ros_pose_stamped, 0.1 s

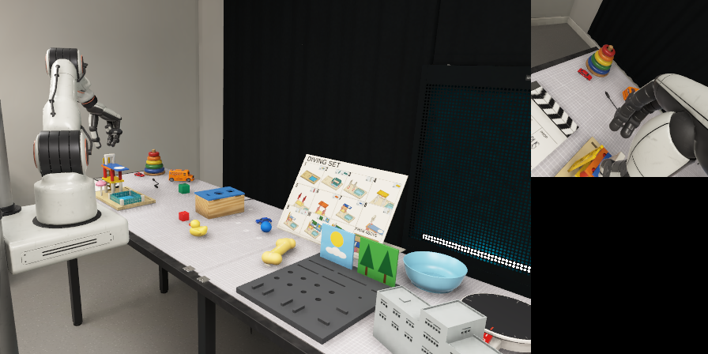R 461 690 237, 0 1 -100, 96 28 0, 44, tips 21 33 177, 33 99 179, 9 99 178, -14 57 94, -30 55 85. Base. Camera -312 -1163 587, 67 70 -25, 73 -68 3
pose: {position: {x: 0.4614, y: 0.6899, z: 0.2372}, orientation: {x: -0.600, y: -0.800, z: -0.002, w: 0.002}}
gripper: {position: 0.0444}
thumb: {thumb_x: 0.0214, thumb_y: 0.0335, thumb_z: 0.1767}
index: {index_x: 0.0333, index_y: 0.0989, index_z: 0.1785}
middle: {middle_x: 0.0089, middle_y: 0.0994, middle_z: 0.1780}
ring: {ring_x: -0.0145, ring_y: 0.0566, ring_z: 0.0940}
little: {little_x: -0.0302, little_y: 0.0553, little_z: 0.0846}
base: {forward: 0.0000, left: 0.0000, turn_left: 0.000}

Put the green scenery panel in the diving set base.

pose: {position: {x: 0.4616, y: 0.6860, z: 0.2401}, orientation: {x: -0.600, y: -0.800, z: -0.004, w: 0.003}}
gripper: {position: 0.0446}
thumb: {thumb_x: 0.0216, thumb_y: 0.0330, thumb_z: 0.1767}
index: {index_x: 0.0332, index_y: 0.0989, index_z: 0.1785}
middle: {middle_x: 0.0089, middle_y: 0.0997, middle_z: 0.1780}
ring: {ring_x: -0.0146, ring_y: 0.0568, ring_z: 0.0943}
little: {little_x: -0.0297, little_y: 0.0552, little_z: 0.0845}
base: {forward: 0.0000, left: -0.0290, turn_left: 0.000}
